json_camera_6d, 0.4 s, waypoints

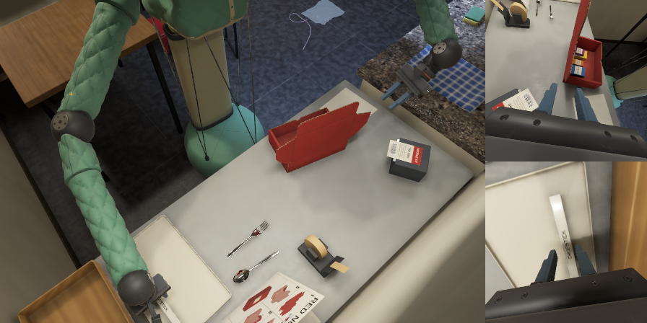R -257 422 1040, 5 51 86, -74 60 -31, 35. L 493 -203 1151, -61 61 50, -40 -79 47, 35. Base. Camera 1151, -5 -51 -86
{"right": {"position": [-0.257, 0.422, 1.040], "rotation": [0.676, 0.618, -0.402, -0.735, 0.603, -0.311], "gripper": 0.035}, "left": {"position": [0.493, -0.203, 1.151], "rotation": [-0.681, -0.086, -0.727, -0.398, -0.790, 0.466], "gripper": 0.035}, "base": [0.000, 0.000, 0.000]}

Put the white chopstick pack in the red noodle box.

{"right": {"position": [-0.255, 0.440, 1.072], "rotation": [0.675, 0.618, -0.403, -0.736, 0.600, -0.313], "gripper": 0.035}, "left": {"position": [0.493, -0.203, 1.151], "rotation": [-0.681, -0.085, -0.727, -0.401, -0.788, 0.467], "gripper": 0.035}, "base": [0.000, -0.001, 0.000]}
